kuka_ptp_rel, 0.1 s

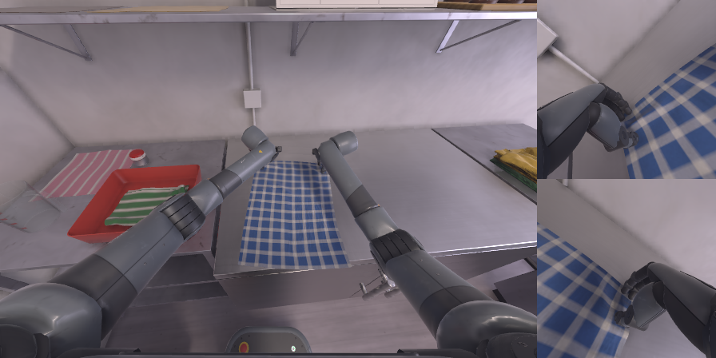R joints 39 20 -16 69 15 -68 25, 733 -241 17, -1 0 -100, 100 -8 -1, 34, tips 17 21 124, 26 72 125, 6 70 124, -15 69 121. L joints 59 9 -43 48 24 -60 40, 759 28 17, -1 1 -100, -100 8 1, 34, tips 17 -21 124, 26 -72 124, 6 -70 124, -15 -70 121. Torso joints 671. Base. Head 0 46. Camera 130 0 557, 70 0 -72, 0 -100 0

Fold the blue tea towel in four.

R: PTP_REL {A1 -0.08, A2 -0.01, A3 0.00, A4 0.13, A5 -0.04, A6 -0.06, A7 0.03}
R: GRIP(25.0)
R: SET_thumb({thumb_x 0.0, thumb_y 1.1, thumb_z 0.0})
R: SET_index({index_x -0.1, index_y -1.5, index_z 0.0})
R: SET_middle({middle_x 0.0, middle_y -1.5, middle_z 0.0})
R: SET_ring({ring_x 0.2, ring_y -1.7, ring_z 0.0})
L: PTP_REL {A1 -0.21, A2 0.12, A3 0.02, A4 0.42, A5 -0.12, A6 -0.17, A7 0.09}
L: GRIP(25.8)
L: SET_thumb({thumb_x 0.0, thumb_y -0.9, thumb_z 0.0})
L: SET_index({index_x -0.1, index_y 0.9, index_z 0.0})
L: SET_middle({middle_x 0.0, middle_y 1.4, middle_z 0.0})
L: SET_ring({ring_x 0.1, ring_y 1.4, ring_z 0.0})
